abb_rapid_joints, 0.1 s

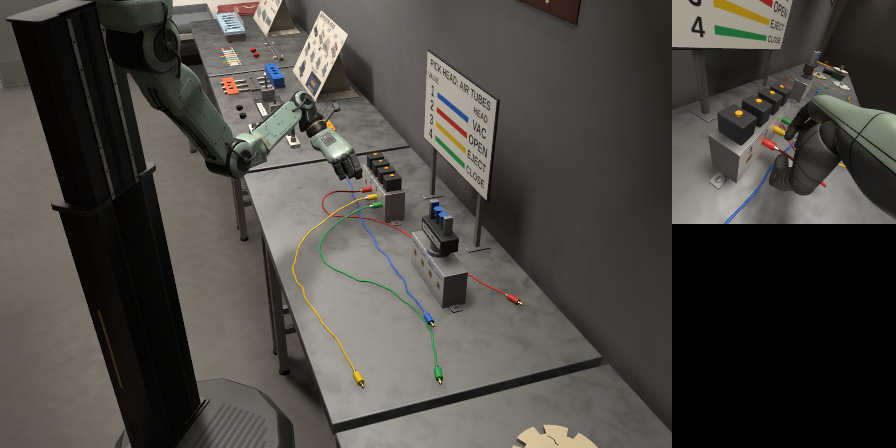R joints -83 25 74 -49 -106 118, 326 516 967, 32 16 -93, 74 -66 14, 16, tips 22 31 129, 23 81 130, 8 52 89, -13 48 79. Torso joints 779. Base. Camera 956 -1050 1862, -34 77 -53, 92 38 -4
MoveAbsJ [-82.6,25.3,73.7,-49.4,-106.2,118.1], vmax, fine, tool0;
g_MoveTo 16.0;
Set_thumb [22.0,31.4,128.7];
Set_index [23.1,80.7,130.2];
Set_middle [7.8,52.5,88.9];
Set_ring [-13.2,48.4,78.9];
Set_torso [779.2];
Set_base [0.0,0.0,0.0];

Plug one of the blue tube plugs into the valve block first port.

MoveAbsJ [-84.5,22.6,78.4,-48.9,-101.9,112.2], vmax, fine, tool0;
g_MoveTo 15.3;
Set_thumb [22.1,31.3,128.4];
Set_index [22.7,81.1,130.0];
Set_middle [7.4,52.2,89.5];
Set_ring [-13.2,48.4,79.5];
Set_base [0.3,0.0,0.0];
